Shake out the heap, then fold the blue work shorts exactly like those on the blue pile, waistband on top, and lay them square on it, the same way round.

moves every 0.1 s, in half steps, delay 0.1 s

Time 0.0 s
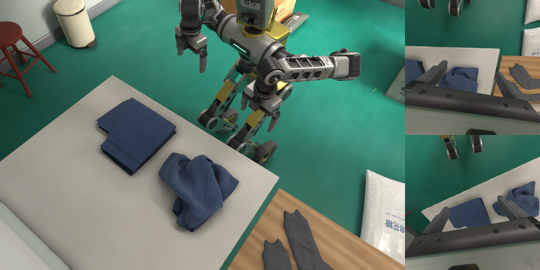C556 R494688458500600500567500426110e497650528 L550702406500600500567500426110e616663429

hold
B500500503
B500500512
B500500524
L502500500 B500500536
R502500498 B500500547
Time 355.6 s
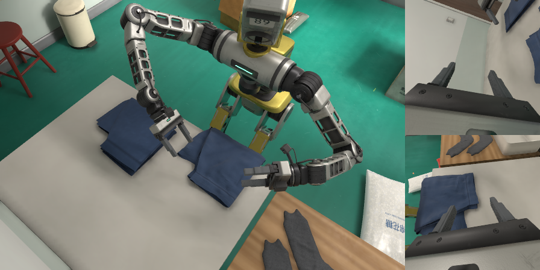C556 R488728391554563445441482421078e443662485 L535705352400505494505600506077e639737394

R490486501479500515500
R490484503475498518500
R490482503473500520500
R488480501473500520500
R488482501473500520500
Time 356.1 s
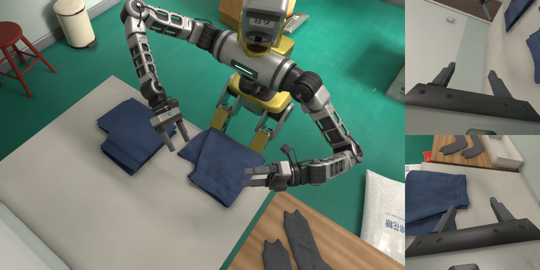C556 R485723392544558432447456428078e442661491 L535705352400505494504600506077e640737394

R490482501473500520500
R490480503473500520500
R490480503473500520497
R490480503473500520500
R488480503473500520500
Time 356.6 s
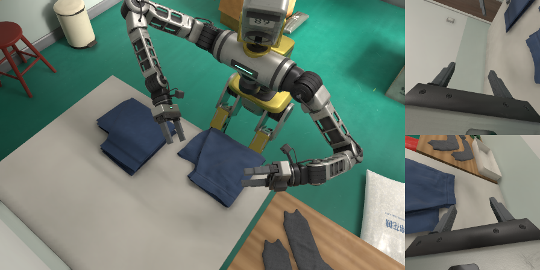C556 R482718392534546418458429443075e442660498 L535705352400505494505600506077e640737394

R488480503473500520500
R490480503473500520500e491518519
R492478503473498520500e489522519
R490478503473500518500e489524517
R492478505473500518500e487532519
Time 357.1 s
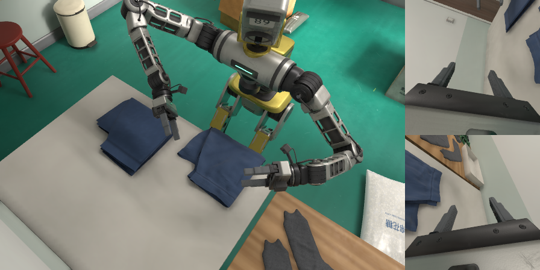C556 R479712393527528408475410465075e440663503 L535705352400505494505600506077e640737394

R490480505473500520500e485540521
R490478505473500520500e485546521
R492480505475500520500e487548521
R494484504479500517500
R496488502483500511500
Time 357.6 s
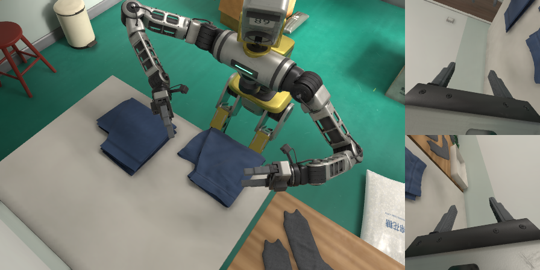C556 R477706395523509403493401489075e436674509 L535705352400505494505600506077e640737394

R498492502
hold
R500500500
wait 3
B497500500
B488500500
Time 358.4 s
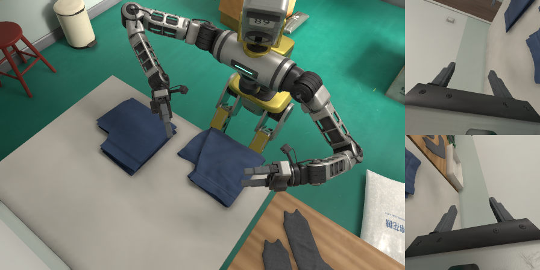C556 R476705395523505403496400494075e436677510 L535705352400505494505600506077e640737394

B475500500
B463500500
B453500499
B446500499
B441500499
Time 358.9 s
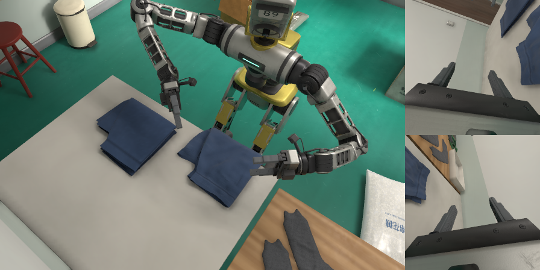C556 R485705407523505403496400494075e445677522 L544705364400505494505600506077e649737406

B438500500
B438500500
B441500499
B447500499
B455500500
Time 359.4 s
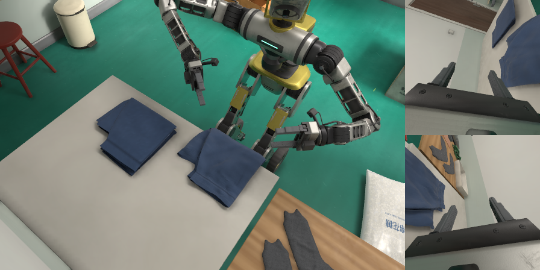C556 R506705434523505403496400494075e466677549 L565705391400505494504600506077e670737432

B465500500
B477500500
B489500500
hold
hold
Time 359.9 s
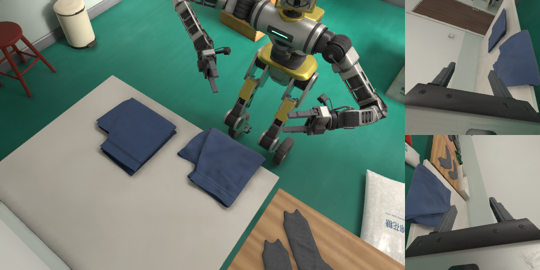C556 R517705448523505403496400494075e477677563 L575705404400505494504600506077e680737446

hold
hold
hold
L500502500
R500506500e500506500 L500506500e500506500
R500518500e500518500 L500516500e500516500
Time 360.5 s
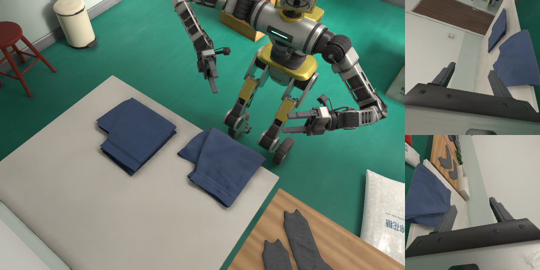C556 R516705447523505403496400494075e476677562 L575705404400505494505600506077e680737445

R500528500e500528500 L500526500e500528500
R500534500e500536500 L500536500e500536500
R500544500e500542500 L500544500e500542502
R500552500e498548498 L500552500e500546506
R500546500e498544498 L500546500e500544504
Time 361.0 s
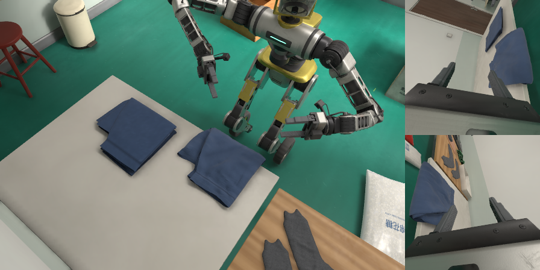C556 R517714448523505403496400494075e476685562 L575714404400505494505600506077e680745446

R498538500e500538500 L500540500e500540500
R500538500e500538500 L500538500e500540498
R500540500e500540500 L500540500e500540498
R500542500e500542500 L500540500e500540500
R500538500e500540500 L500538500e500538500
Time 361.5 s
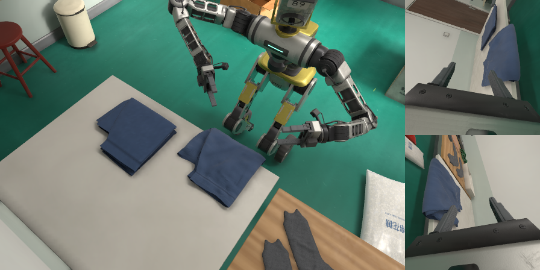C556 R517726448523505403496400494075e476697562 L575726404400505494505600506077e680757446

R500536500e500536500 L500538500e500538498
R500538500e500538500 L500540500e500540498
R500542500e500542500 L500540500e500542500
R500542500e500542500 L500542500e500540500
R500542500e500542500 L500542500e500540500
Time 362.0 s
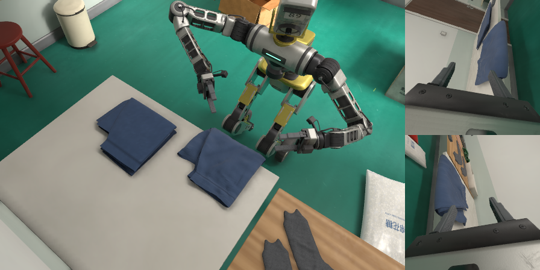C556 R517737448523505403496400494075e476708562 L575737404400505494505600506077e680769446

R500540500e500542500 L500540500e500540500
R500538500e500540500 L500538500e500540500
R500540500e500540500 L500540500e500540500
R500540500e500540500 L500540500e500540500
R500540500e500538500 L500540500e500540500
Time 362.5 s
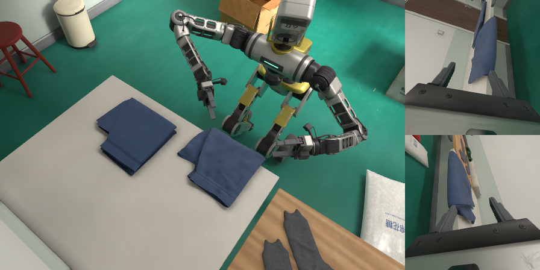C556 R517748448523505403496400494075e476719562 L575749404400505494505600506077e680780446

R500538500e500538500 L500538500e500540500
R500536500e500538500 L500536500e500538498
R500532500e502534502 L500530500e500534494
R500522500e502526502 L500522500e502526494
R500510500 L500510500e500512496
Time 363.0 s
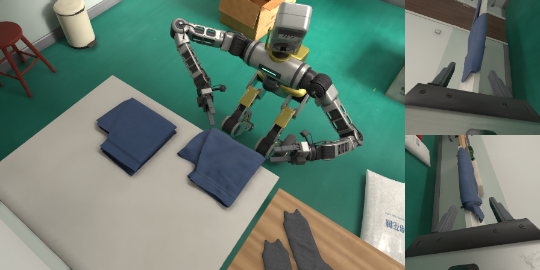C556 R516759448523505403496400494075e476730562 L575759404400505494505600506077e680791446

R500502500
L500502500
hold
hold
hold
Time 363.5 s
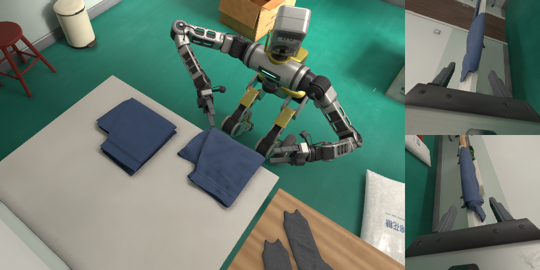C556 R516760447523505403496400494075e477732563 L575760404400505494505600506077e680792445

R503502492 L492502499
R505502482 L482502499
R506504472e498502468 L472502498
R508504466 L466502498500500500497
R508504462 L462504498
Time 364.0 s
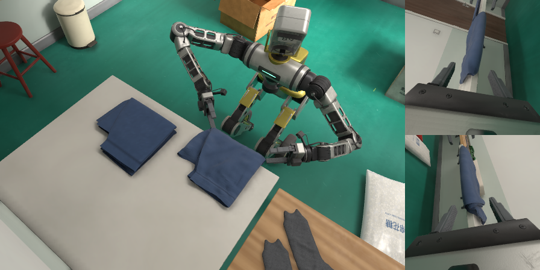C556 R518761443523505403496400494075e476731558 L570760404400505495505600506077e678791443

R510504463500500500497 L462504498
R508504462500500500497 L462504498
R508504464 L464504498
R506504472 L470502498
R505502480 L478502501
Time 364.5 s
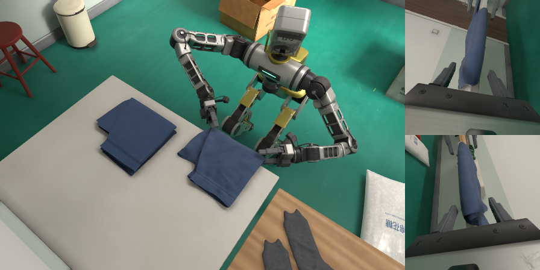C556 R520762433523505403496400494072e477730546 L560761403400505495505600506074e672791437

R503500488
L498502500
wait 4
R498502500
R496502500
hold
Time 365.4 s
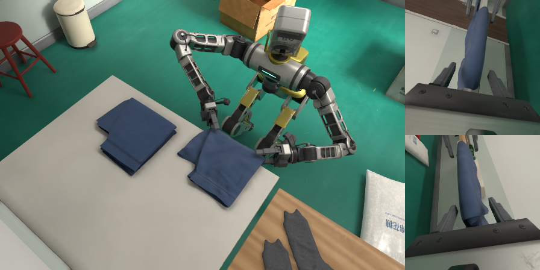C556 R520762431523505403496400494072e478730543 L558762403400505495505600506074e669791436

R500500500
hold
R500500500500498500489 L500500500498500500487
hold
R500500500
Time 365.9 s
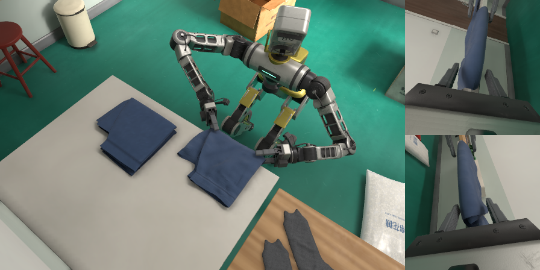C556 R520762431524505403496400494061e478731543 L558762403400505494505600505061e669791436

hold
hold
R500500500500500500488 L500500500500500500488
hold
R500500500500500500487 L500500500500500500488
hold
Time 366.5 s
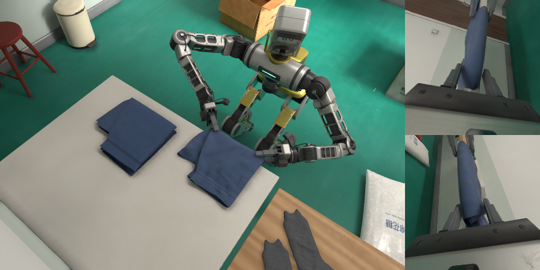C556 R520762431524505403496400494037e478731543 L558762403400505494505600505037e669791436

R500500500500500500490 L500500500500500500490
R500500500500500500490 L500500500500500500490
R500500500500500500497 L500500500500500500497
hold
R500500500500500500490 L500500500500500500490
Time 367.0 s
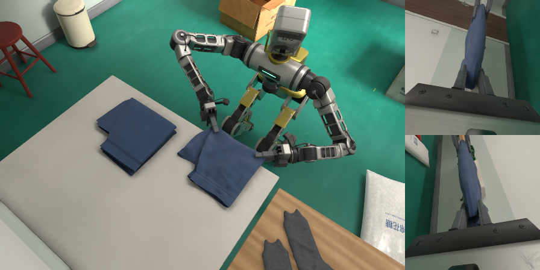C556 R520762431524505403496400494023e478731543 L558762403400505494505600505024e669791436

hold
R500500500500500500493 L500500500500500500493
R500500500500500500493 L500500500500500500493
R500500500500502500494 L500500500500500500495
R500500500500502500494 L500500500500500500495
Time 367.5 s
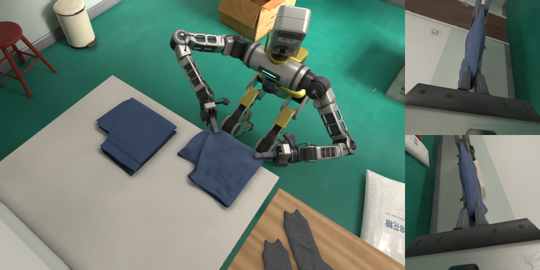C556 R520762431524505403496400494011e478731543 L558762403400505494505600505010e669791436

R500502500500500500495
hold
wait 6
L500502498
hold
hold
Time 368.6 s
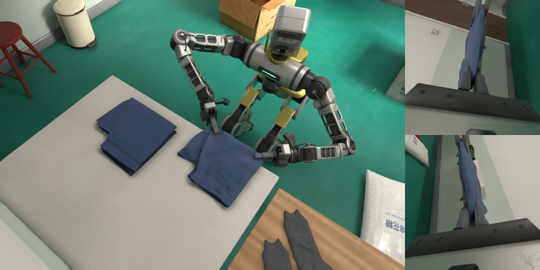C556 R520762431523505403496400494011e478731543 L558762403400505495504600505009e669791436

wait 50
R498488500502500498500 L500490498502498500500
R498476500504500496500 L500478498504498498500
R498462498506500494500 L498464498508500495500
R496456496510500493500 L496456494512500493500
R491452489513500491500 L493454488515500491500
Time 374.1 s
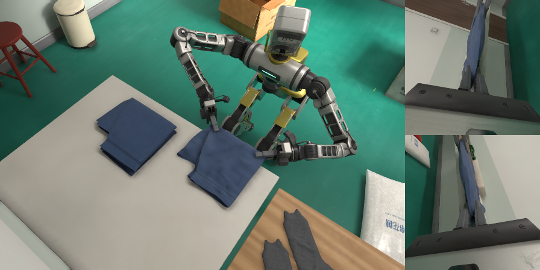C556 R520757430523507403493401491011e479727545 L557757403400507494506599509009e669788433

R487454483515500489500 L489454483515500487500
R485456481517500487500 L487456481517498487500
R485458481517500487500 L487458479517498487500
R485462481517500487500 L485462479517500487500
R485462481517500487500 L485462481517500487500
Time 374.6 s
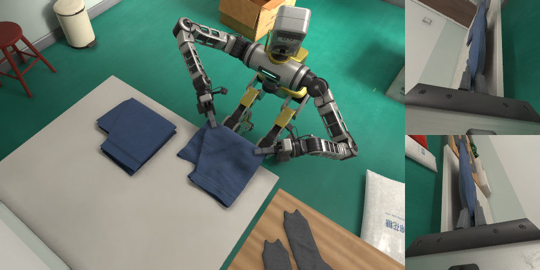C556 R517745426525519405483404476010e483715545 L554745398402519496517596524009e661777423

R485462481517502487500 L485464479517500487500
R485464481517502487500 L487464479517500487500
R487472483513500491500 L489472483515500491500
R491482487508500493500 L491482489510498493500
R494490494504500496500 L496492494
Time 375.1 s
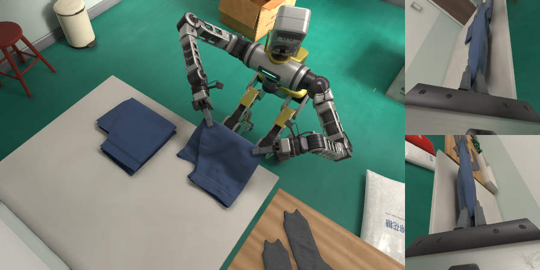C556 R513735421528531409472412462010e488708542 L550735393405530500528588538009e650768417

L500496498
hold
hold
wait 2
R500496500 L500496500
R500486500e500486500 L500486500e500486500
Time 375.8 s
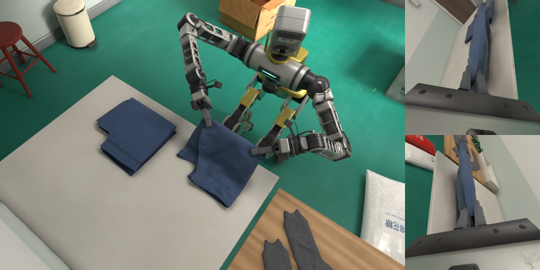C556 R512734420528532410470413460010e489707541 L550734392405532500529587540009e648766416

R500474500e500472500 L502474500e502472500
R500466502e500464500 L502464500e502464500
R500460502e500460502 L500460500e500460500
R500450500e502456502 L500452500e498454498
R500448500e502456500 L502448500e496454498
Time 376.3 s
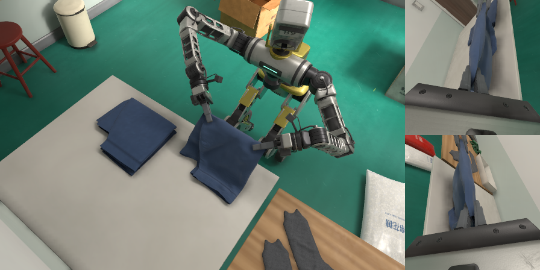C556 R512725420528532410470413460010e489700541 L549725392405532500529587540009e648759416

R500454500e500458500 L502454500e498458500
R500456502e500458500 L500458500e500458500
R500458502e500458502 L500458500e500458500
R500458500e500458500 L500458500e500458500
R498456500e500458500 L500458500e500456500
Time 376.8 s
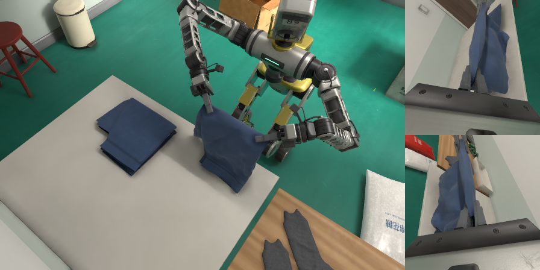C556 R512712420528532410470413460010e490687541 L550712392405532500529587540009e647746416

R500460500e498460500 L500460500e502458500
R500460500e498460500 L502458500e502458500
R500458500e500458500 L502458500e500458500
R500456502e500458502 L500458500e500458500
R500458502e500460502 L500458500e500458500
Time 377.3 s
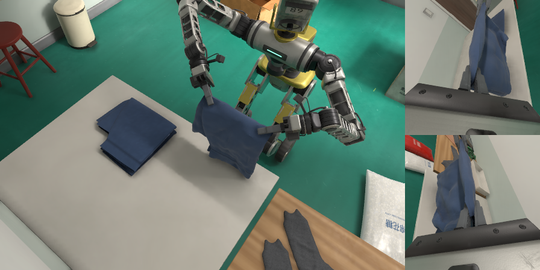C556 R512700420528532410470413460010e490676541 L550701392405532500530587540009e647734416

R500458500e500460500 L500458500e500460500
R500460500e500460500 L502460500e500460500
R500458500e500460500 L500460500e500460500
R500462502e498462500 L500462500e502460500
R500460502e498460500 L500460500e500460500
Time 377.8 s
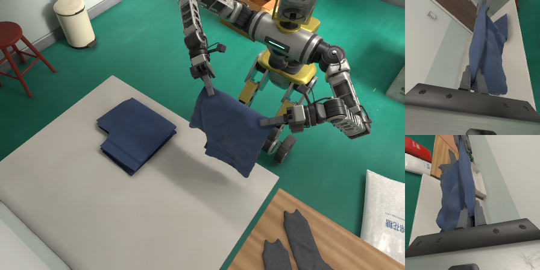C556 R512689420528532410470413460010e490664541 L549689392405532500529587540009e647723416

R500458500e500458500 L502458500e500458500
R500458500e500460500 L502458500e500458500
R500466500e498464500 L500466500e502464500
R500476500e496470500 L500476500e504470502
R498486500e496482500 L500486500e504482502
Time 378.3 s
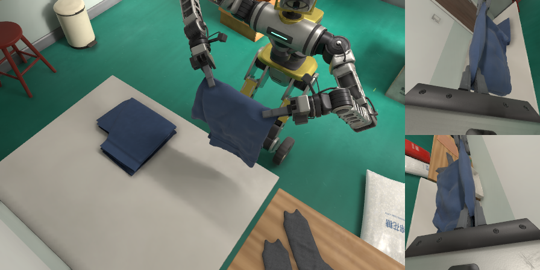C556 R512679420528532410470413460010e489653541 L549679392405532500530587540009e648712416

Re498496502
R500498502
hold
hold
hold
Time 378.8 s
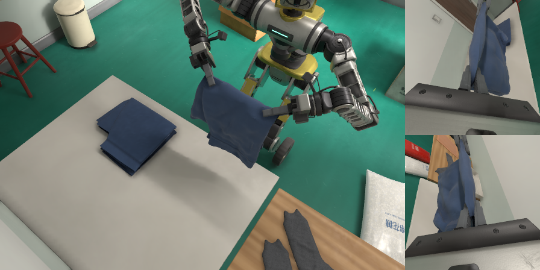C556 R512678420528532410470413460010e489651541 L549678392405532500529587540009e648710416

hold
hold
hold
hold
hold
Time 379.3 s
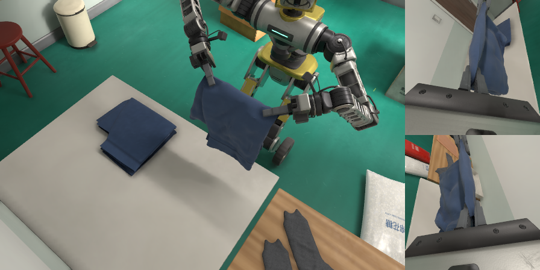C556 R512678420528532410470413460010e489651541 L549678392405532500529587540009e648710416

hold
hold
hold
hold
hold
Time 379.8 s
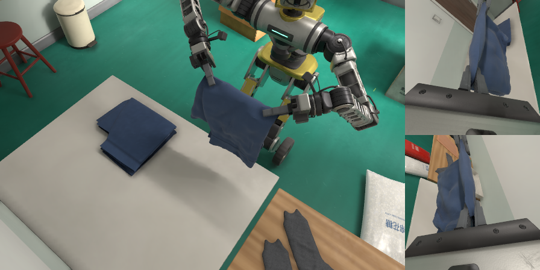C556 R512678420528532410470413460010e489651541 L549678392405532500529587540009e648710416

hold
hold
hold
hold
hold
